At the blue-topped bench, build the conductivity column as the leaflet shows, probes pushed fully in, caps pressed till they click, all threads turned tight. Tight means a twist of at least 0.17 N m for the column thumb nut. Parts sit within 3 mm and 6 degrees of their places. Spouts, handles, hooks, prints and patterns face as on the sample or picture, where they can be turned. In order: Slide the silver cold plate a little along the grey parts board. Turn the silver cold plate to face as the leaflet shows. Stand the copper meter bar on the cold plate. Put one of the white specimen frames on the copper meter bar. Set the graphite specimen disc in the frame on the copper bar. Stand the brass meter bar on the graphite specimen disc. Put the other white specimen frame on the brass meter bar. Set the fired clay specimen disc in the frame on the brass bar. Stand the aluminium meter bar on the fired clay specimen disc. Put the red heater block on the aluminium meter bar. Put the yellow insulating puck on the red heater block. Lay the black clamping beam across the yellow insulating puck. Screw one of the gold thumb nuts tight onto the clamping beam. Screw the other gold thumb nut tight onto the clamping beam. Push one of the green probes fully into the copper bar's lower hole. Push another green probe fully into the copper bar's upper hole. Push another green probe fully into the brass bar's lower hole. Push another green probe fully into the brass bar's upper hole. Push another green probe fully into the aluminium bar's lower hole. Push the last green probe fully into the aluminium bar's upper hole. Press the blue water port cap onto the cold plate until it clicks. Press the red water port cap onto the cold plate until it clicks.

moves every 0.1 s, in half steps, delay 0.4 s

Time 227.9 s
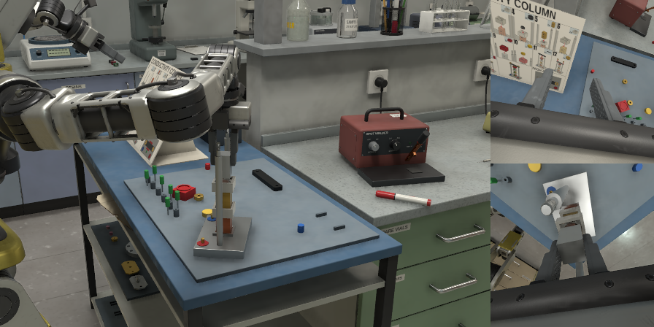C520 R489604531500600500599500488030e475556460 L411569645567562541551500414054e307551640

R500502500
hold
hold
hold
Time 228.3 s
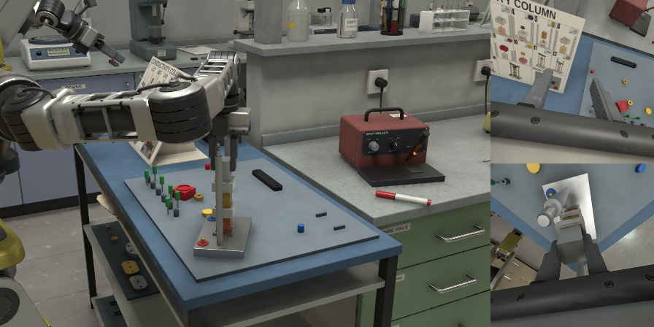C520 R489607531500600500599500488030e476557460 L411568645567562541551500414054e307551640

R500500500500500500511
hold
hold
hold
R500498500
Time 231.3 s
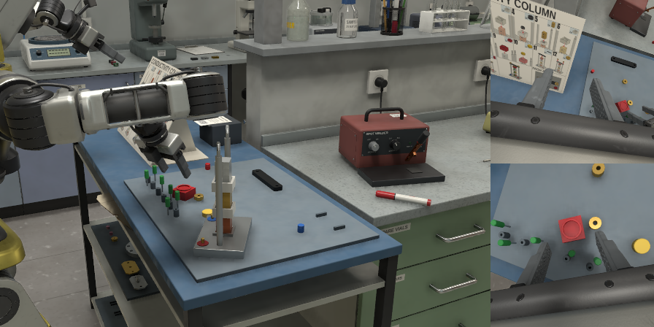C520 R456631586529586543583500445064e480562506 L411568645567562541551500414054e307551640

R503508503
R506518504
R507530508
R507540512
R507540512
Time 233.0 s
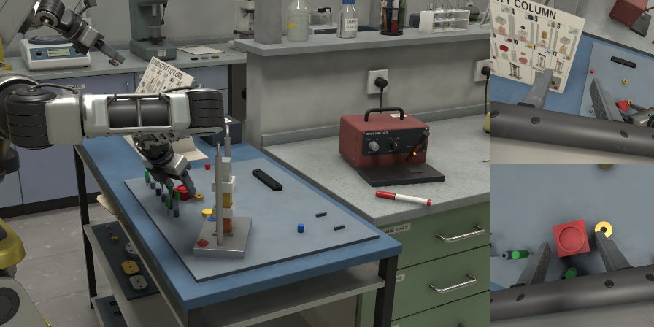C520 R459645591530585544583500445062e479571511 L411569645567562541551500414054e307551640

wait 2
R500494500
R500486500
R502470499500504500500
R502454495500510500500
R504438488500518500500
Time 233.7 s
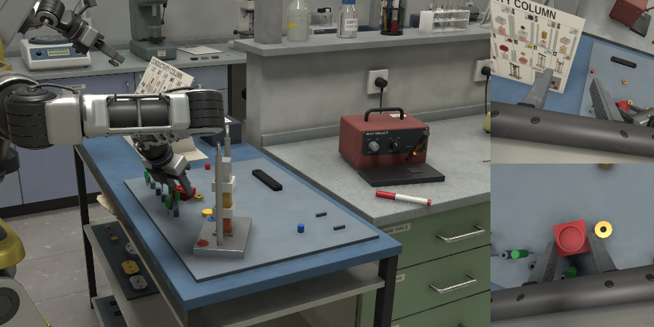C520 R459645590530585544583500445044e479571511 L411568645567562541551500414054e307551640

R508428482500524500500e500458494
R511424472500530500500e500454489
R512424464498534501500e498454488
R515430454498536501500
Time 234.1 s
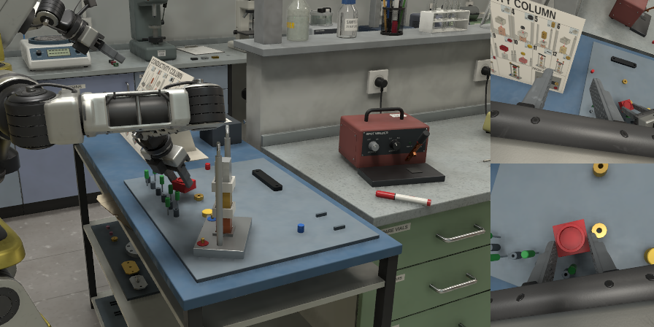C520 R459637590532585543580500441044e480568510 L411568645567562541551500414054e307551640

R518436444500538500500
R521442437500538500500
R523448430500538500500
R524452423500536500500
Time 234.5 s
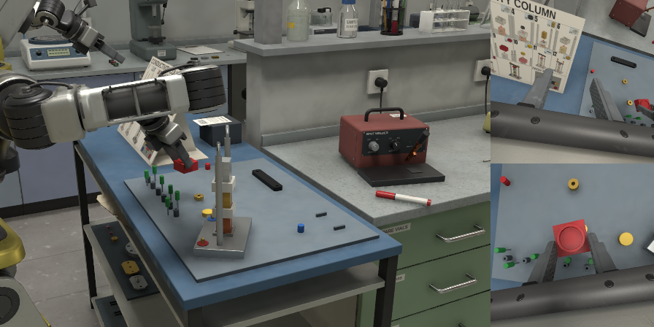C520 R461621583540585534565500424044e480559507 L411569645567562540551500414054e307551640

R525456418499536498500
R524458416499538498500e498478443
R524460416500538500500e494478438
R524462414498538501500
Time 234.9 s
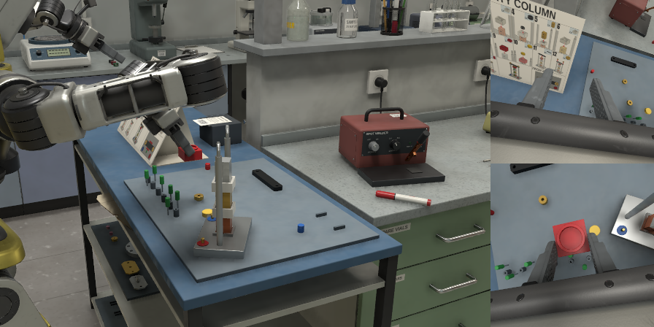C520 R466609569548585522541500409044e480552499 L411568645567562540551500414054e307551640

R521462413498536501500
R517464421499532498500
R513470433499528498500e484480446
R510478453500522500500e483474461
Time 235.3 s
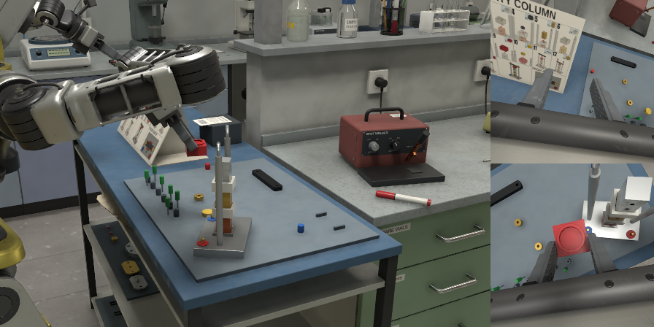C520 R471600551552585508515500401044e480548486 L411569645567562540551500414054e307551640

R505486473500514500500e489482476
R501494487e495494491
Re499498496
hold
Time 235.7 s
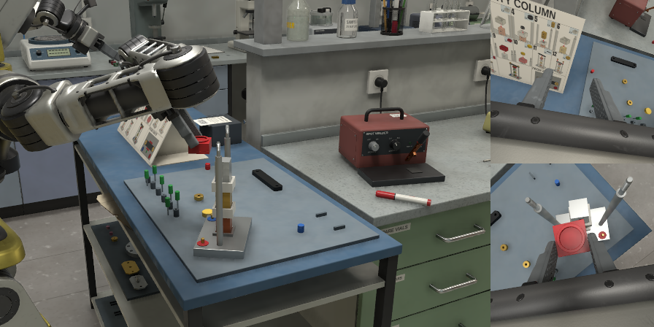C520 R475593535553585496493500400044e477546473 L411568645567562540551500414054e307551640

hold
R508502499
R520504497
R535506496
R545510494500502500500
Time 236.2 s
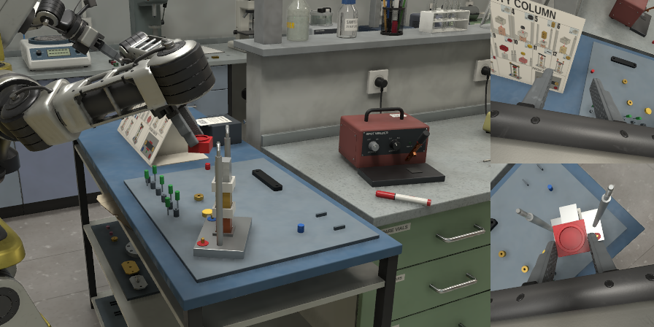C520 R475592532553585494489500401044e476544470 L411568645567562541551500414054e307551640

R545514496
R537516497
R523516498499500498500
R507516497
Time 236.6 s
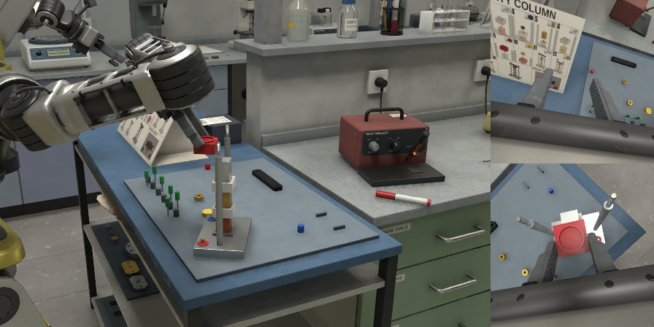C520 R479593532553585494489500401044e476546468 L411568645567562541551500414054e307551640

R502514499
R500510500
hold
hold
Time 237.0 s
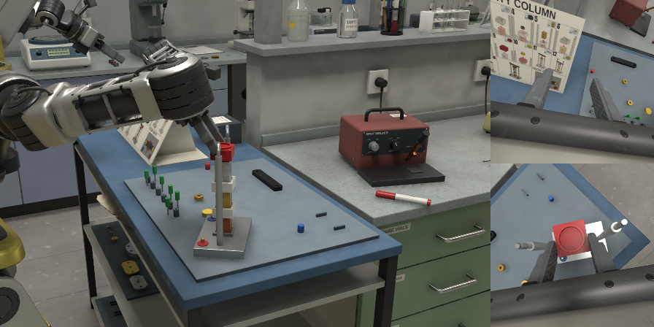C520 R487596531553585493488500401044e476549465 L411568645567562541551500414054e307551640

hold
R500500500500500500511
hold
hold
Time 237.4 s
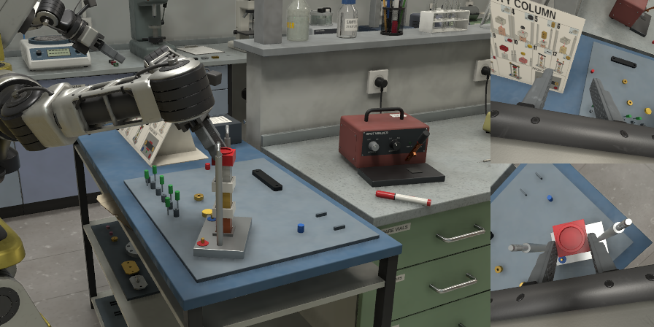C520 R487598531553585493488500401044e476550465 L411568645567562541551500414054e307551640

hold
R498498501
R496492501
R488486502
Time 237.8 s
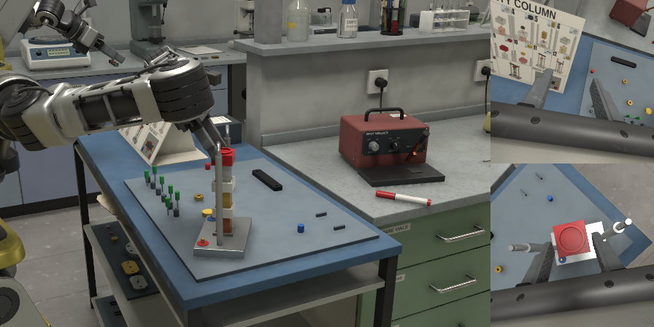C520 R487598531553585493488500401055e476550465 L411568645567562541551500414054e307551640

R475480503
R462476506500496500500
R455472510500494500500
R459472515499488498500e497472520
R472470521499480498500e495474510
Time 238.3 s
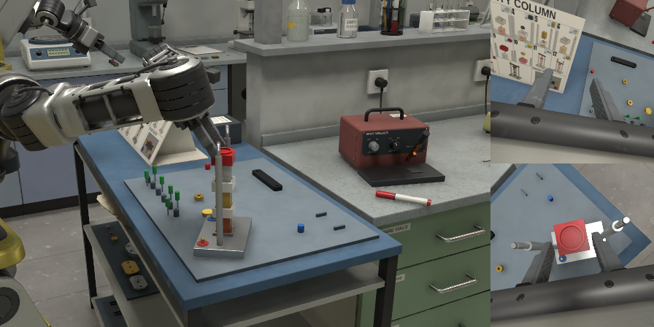C520 R486597531553585493488500401055e476549465 L411568645567562541551500414054e307551640

R488470526500472496500
R504468528500468494500
R513468529502466493500
R518468530502464493500
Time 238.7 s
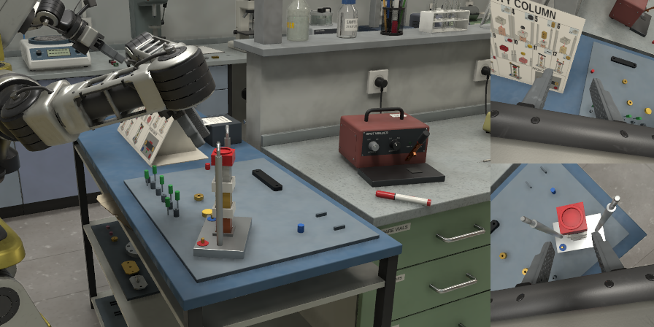C520 R477591533554584496493500400055e476545469 L411569645567562541551500414054e307551640

R521470528503464490500
R523470528503466490500
R525472527505468490500
R524474525505468490500
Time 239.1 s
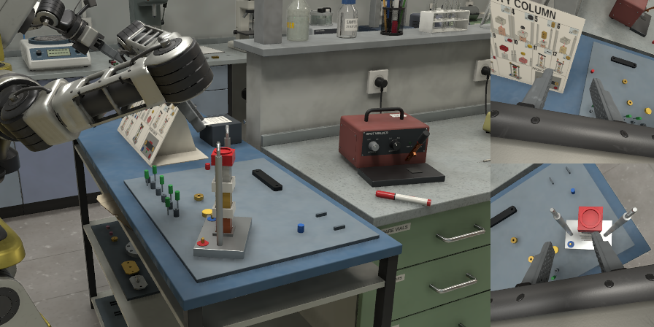C520 R477584539557582509516500401055e475542468 L411568645567562541551500414054e307551640

R524474523507466489500
R521474522508466488500
R520476520508468488500
R520478518510468488500
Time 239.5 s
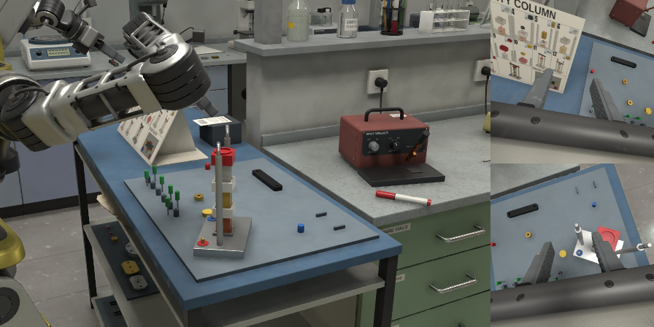C520 R482578545558577525540500408055e474545464 L411568645567562541551500414054e307551640

R519480516510470488500
R516482515511474489500
R511486513508480493500
R507492508505486496500
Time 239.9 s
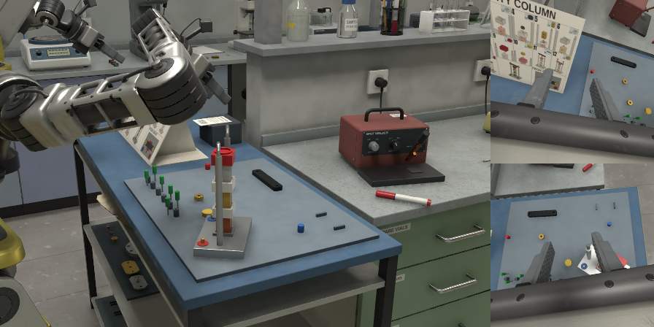C520 R486572550556571543561500421055e473549458 L411568645567562541551500414054e307551640

R504496505503492497500
R501498502
hold
hold
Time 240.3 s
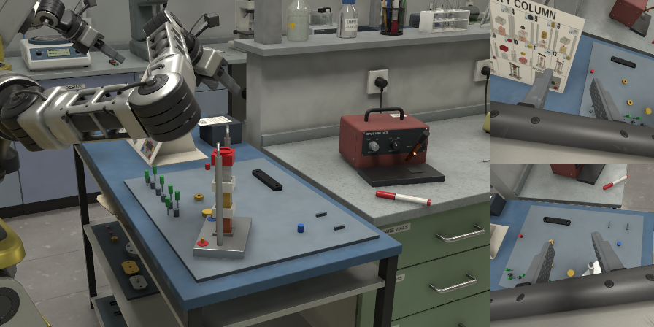C520 R490569553551563558575500434055e471553452 L411568645567562541551500414054e307551640

hold
B500500498
B500500491
B500500482
B500500473
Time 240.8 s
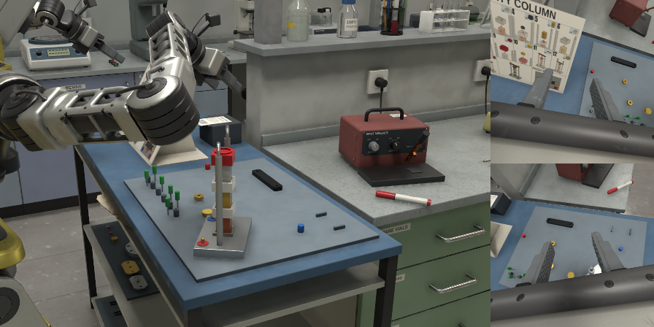C520 R490568554550562561578499437055e471554452 L411568645567562541551500414054e307551640

L502500499 B500500464
R501500497 B500500455
L502500499 B500500448
B500500441
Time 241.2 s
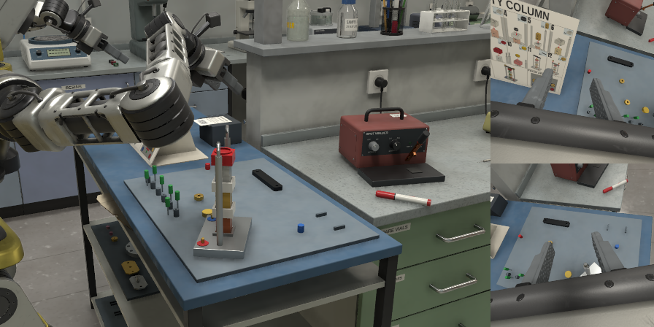C520 R491568549552562559575499434055e469554449 L416568643569562538548500412054e310551642

B500500435
B500500429
R499500498500502500500 L501500497 B500500425
B500500421
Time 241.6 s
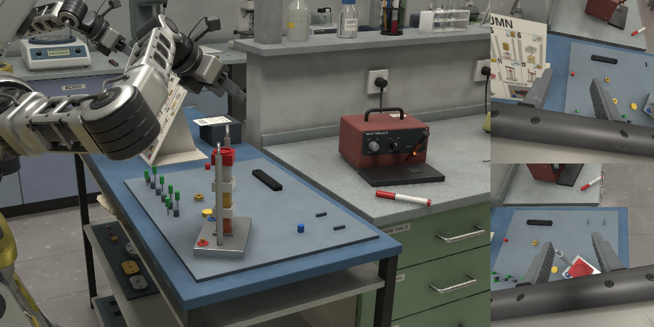C520 R494568531560562551565500424055e458554435 L432569634573562528536500407054e326551647

B500500419
B500500418
B500500418
B500500419
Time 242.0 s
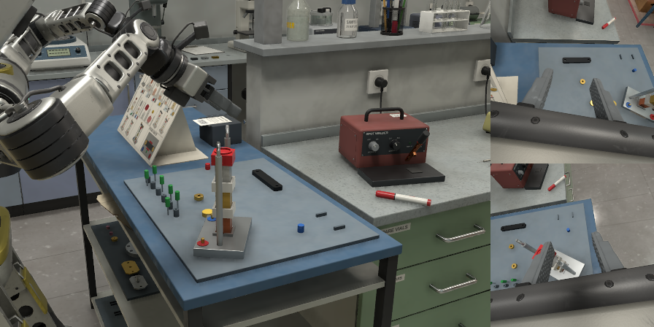C520 R492568502570562537547500412055e438554417 L455569616578562512515500401054e352551652

B500500421
B500500424
B500500429
B500500434
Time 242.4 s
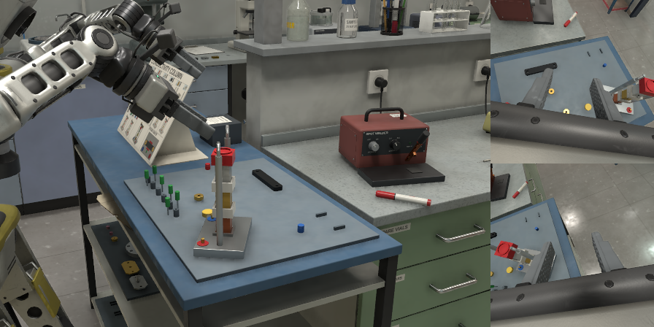C520 R483568471577562518524500403055e410554402 L475569591578562492490500401054e384551651

B500500440
B500500447
L499500503 B500500455
R503500501 B500500463
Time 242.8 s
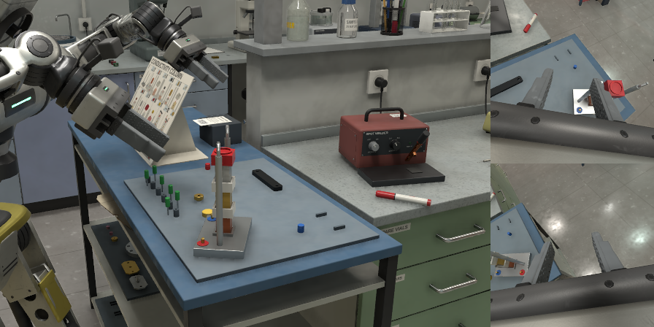C520 R468568445579562501502500400055e381554394 L487569564574562475468500405054e413551642

B500500471
B500500481
R501500502 L501500502 B500500490
R501500502500498500500
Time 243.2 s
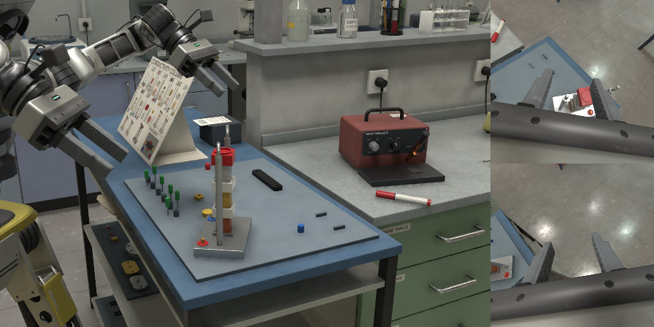C520 R455568430578562489486500401055e360554393 L492569545570562464454500411054e431551632

R501500502
hold
hold
L497510503501500504500
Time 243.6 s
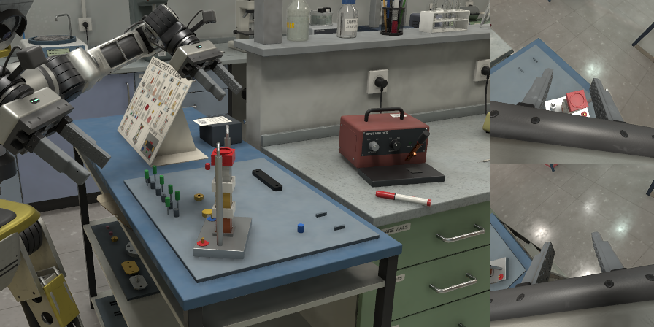C520 R451568426577562485481500402055e352554393 L493569538568562461450500414054e438551628

L495522508505500507500
L490540514509500514500
L486558520512500521493
L483576528514500527500
L480586533517500528500
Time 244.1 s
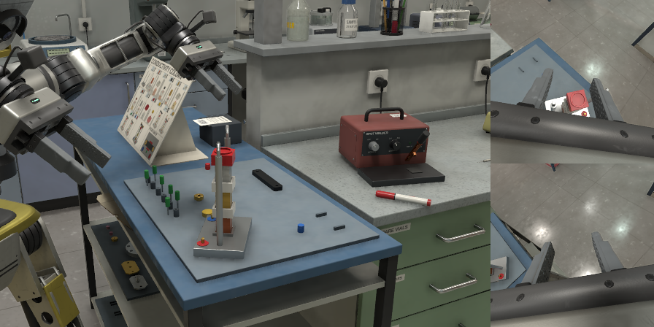C520 R451568426578562486482500402055e352554393 L493569539567563461450500414054e438551628

L478590532518502530500
L478590532518502530500
L480590533518502530500e502508499
L482590532518502530500
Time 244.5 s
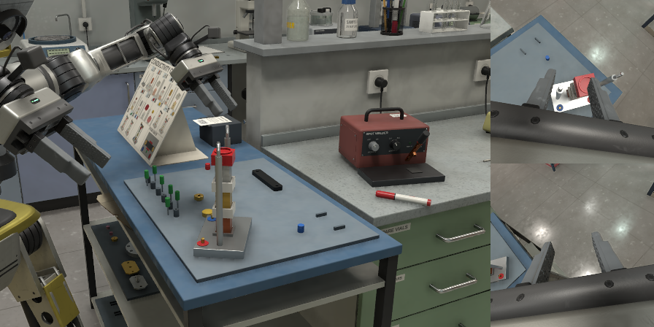C520 R451568426578562486482500402055e352554393 L490581543558574466450500414047e437554629

L482590532519504529500
L480592533519504529500
L480594533519504529500
L482592532519504529500
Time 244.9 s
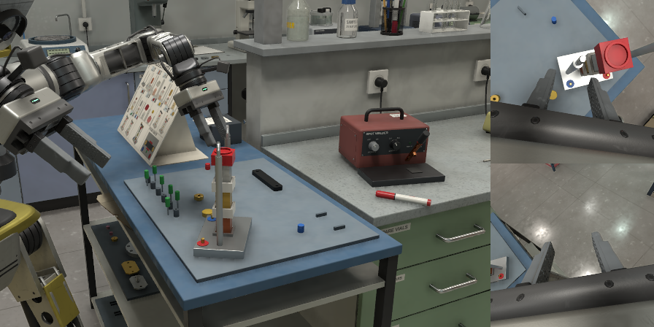C520 R451568426578562486482500402055e352554393 L485601550539589476448500414047e437557630

L483584530516504526500
L484574525514504520500e518504485
L487552518509502514500
L493530509507502508500
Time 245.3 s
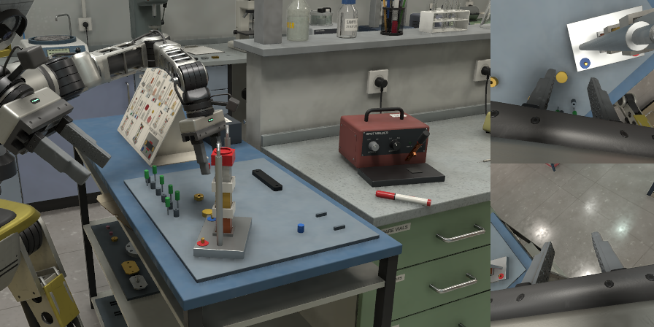C520 R451568426578562486482500402055e352554393 L481620557518598489446500416047e440560628

L495514504
L499504503501500502500
hold
hold
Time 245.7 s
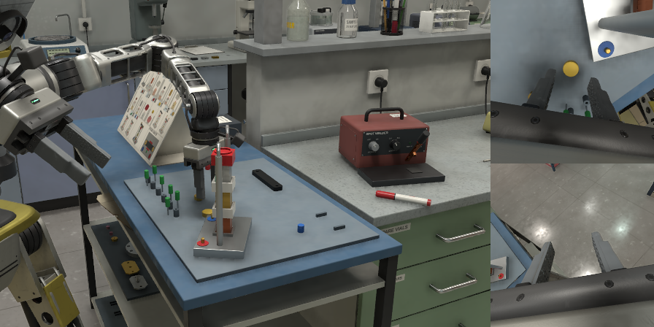C520 R451568426577562486482500402055e352555393 L478636563502600498444500417047e444561625

L499508498
L499518498
L500530500
L501538502
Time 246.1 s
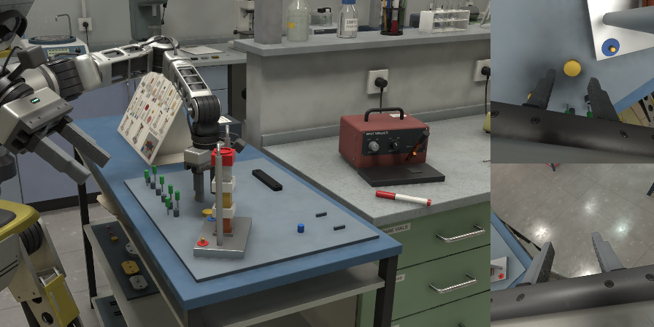C520 R451568426578562486482500402055e352554393 L477638563500600500443500418047e445562624

L500538500
L498530501
L500520500
L500512500
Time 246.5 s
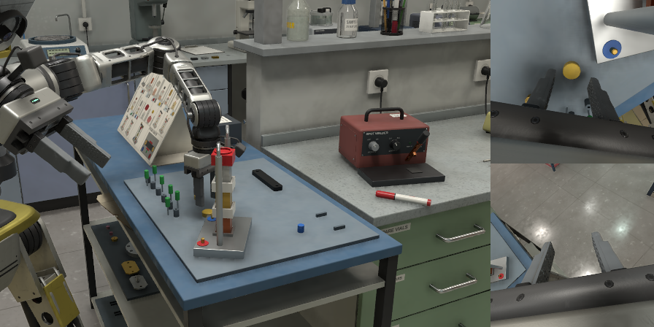C520 R451568426578562486482500402055e352554393 L477642563500600500443500418047e446563623

hold
hold
L500500500499500498478
hold
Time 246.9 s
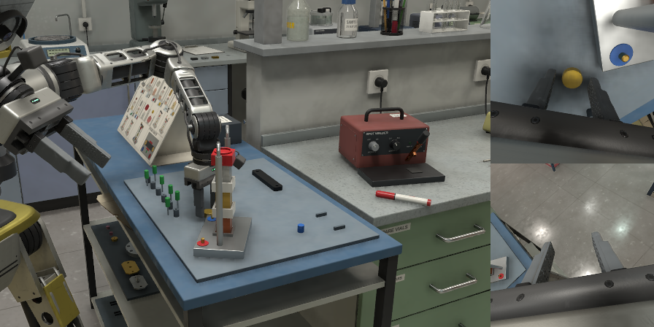C520 R451568426578562486482500402055e352554394 L477648563500600500443500418047e447565622

L500500500500500500500
hold
hold
L500500500500500500496
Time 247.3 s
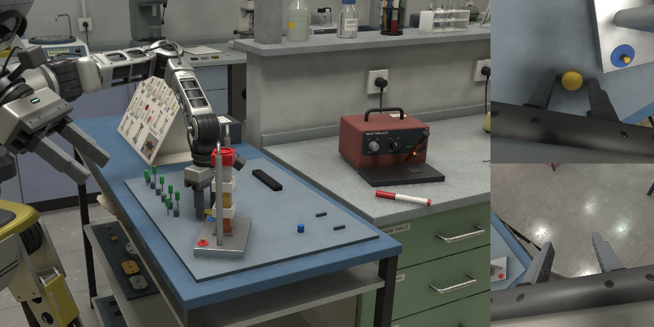C520 R451568426578562486482500402055e352554393 L477649563500600500443500418032e447565622

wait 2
L500494500
L500486500
L502470499
L503454497500498500500
L504434492500496500500
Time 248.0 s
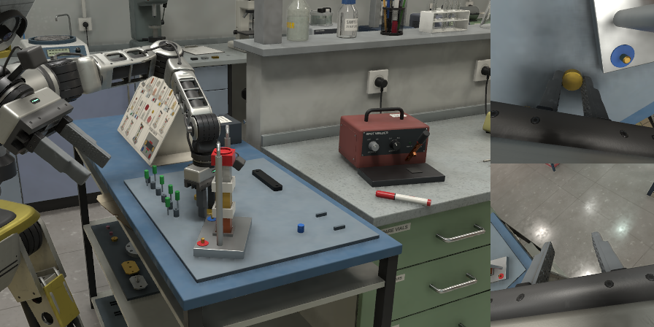C520 R451568426578562486482500402055e352554393 L477649563500600500443500418027e447565622

L502418489500494500500e494472502
L503406484501494502500
L501400480501494502500
L499400475500494500500
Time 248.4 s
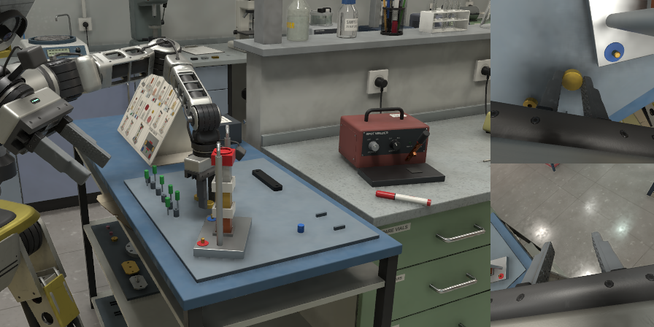C520 R451568426578562486482500402055e352554393 L477641563500600500444500417027e446564623

L500402470500494500500
L499406462e515456471
L500412455
L509422443500504500500
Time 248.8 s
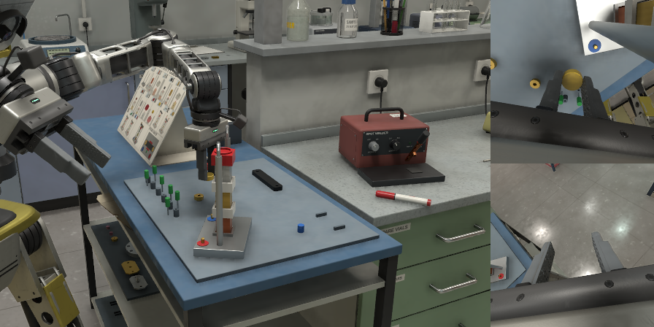C520 R451568426578562486482500402055e352554393 L478620559500600500448500415027e445558623

L516434434500508500500
L524452431500512500500
L526468437500512500500
L523484453500510500500
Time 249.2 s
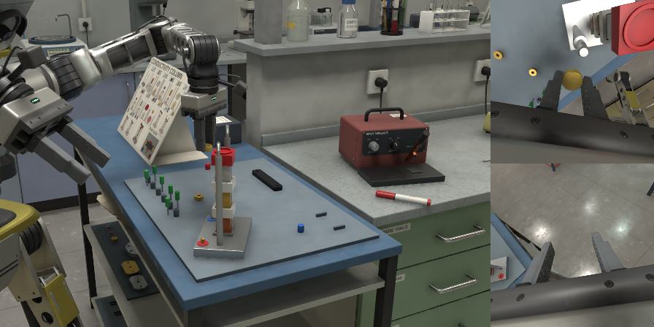C520 R451568426578562486482500402055e352554393 L478601550500600500449500414027e448549618

L517494472500508500500
L508500488
hold
hold
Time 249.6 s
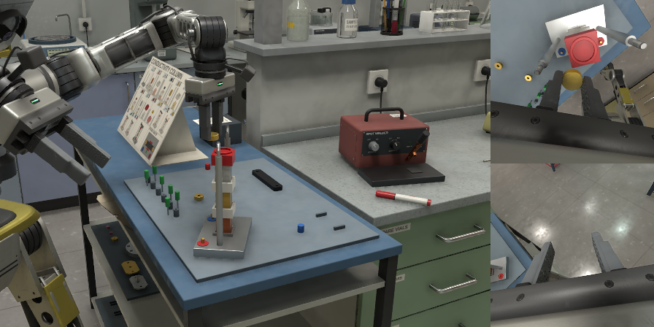C520 R451568426577562486482500402055e352554393 L483591537500600500443500418027e455542604

L505504496
L512508491499500498500
L517514487
L519518487
L514520491
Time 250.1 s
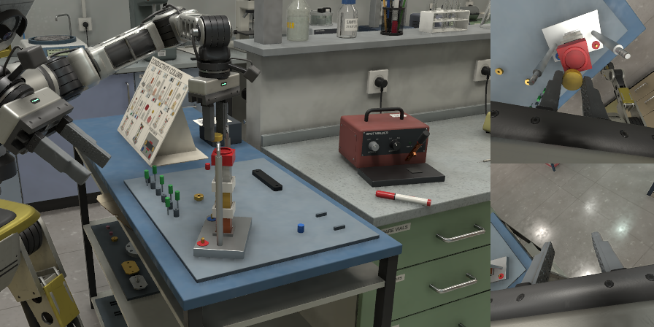C520 R451568426578562486482500402055e352554393 L484591534500600500441500420027e456541600

L507518495
L502514499
L500508500
hold
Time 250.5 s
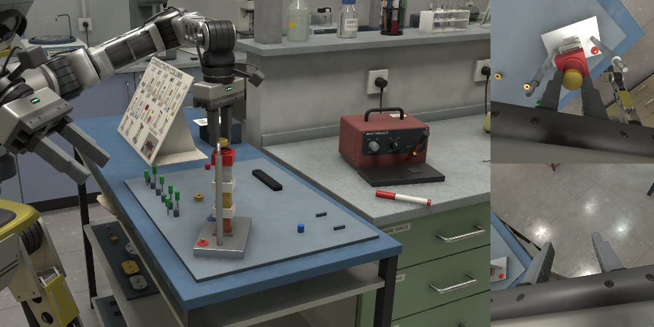C520 R451568426578562486482500402055e352554393 L487593532500600500441500420027e458542597

hold
L500500500498500501511
hold
L500502500500500500500
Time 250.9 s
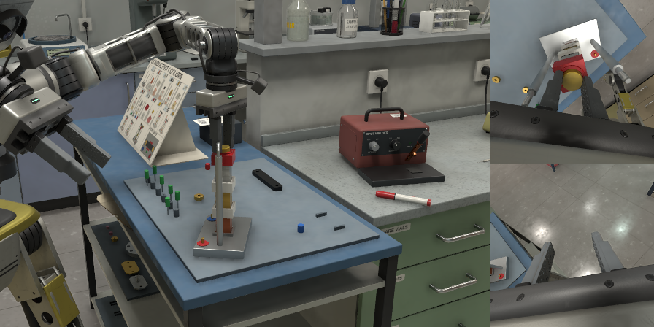C520 R451568426578562486482500402055e352554393 L488597531500600500441500420027e459543597

hold
L498498501
L498492501
L500484504e495490504
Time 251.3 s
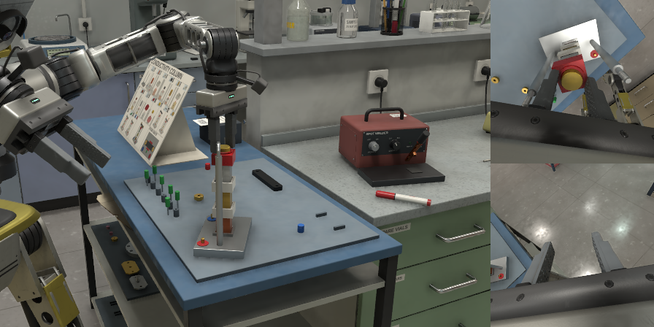C520 R451568426578562486482500402055e352554393 L488596531500600499441499420038e458544597

L500476513e492486507
L511476524
L530478534
L555488544499500498500
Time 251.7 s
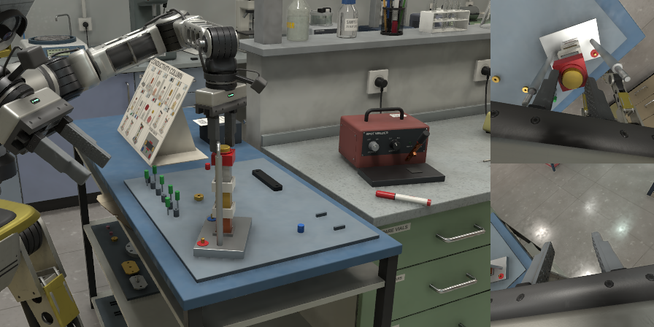C520 R451568426578562486482500402055e352554393 L488595531500600499441500420038e458543597

L577498552499502496500
L584510560499504498500
L581518568499506496500
L569528577496508495500
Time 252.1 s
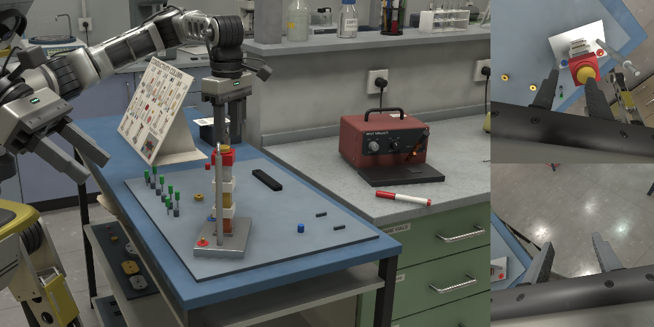C520 R451568426578562486482500402055e352554393 L492591537500600499441500420038e457542599

L557538583496510495500
L544548588499512496508e486524537
L529552589499514496500
L517556592496516495500
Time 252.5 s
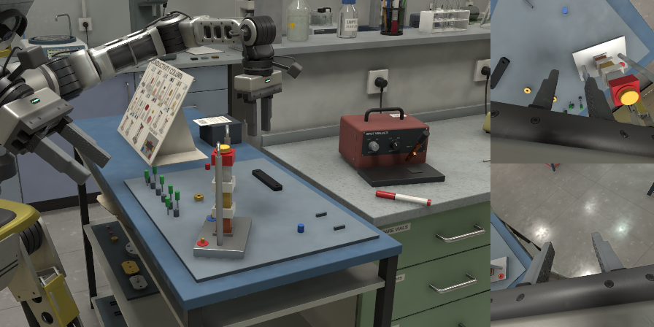C520 R451568426578562486482500402055e352554393 L509593551503600497438500422038e457545602

L509560593496516495500
L504562590496516495500
L499562590496516495500
L497562589493516494500
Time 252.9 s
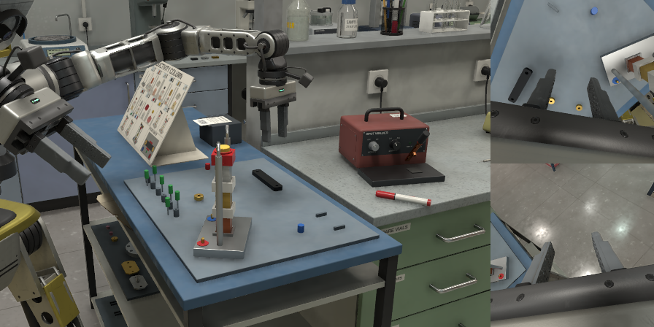C520 R451568426578562486482500402055e352554393 L518604570505600495431500428046e455551609

L495562589493518494500
L492562588492520495500
L490560587489520493500
L489556585489518493500
